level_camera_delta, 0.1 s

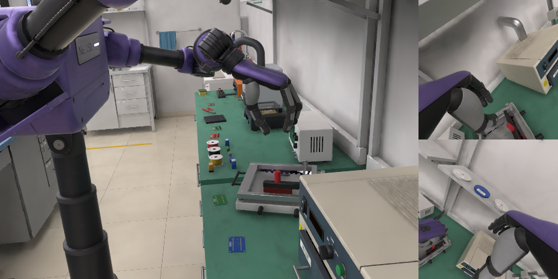R 142 -25 961, 0 100 0, 100 0 5, 168, tips 26 -19 216, 37 182 218, 7 183 219, -22 184 213, -49 181 180. L 194 386 1196, 17 98 -5, -95 17 27, 40, tips 26 -49 218, 37 -115 220, 7 -115 220, -22 -116 213, -48 -120 191. Camera 1538, -2 33 94, 100 7 0

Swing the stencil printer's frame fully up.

R500480500500500500500 L500479500500500500501t500500500i500500500m500500500r500500500l500500500
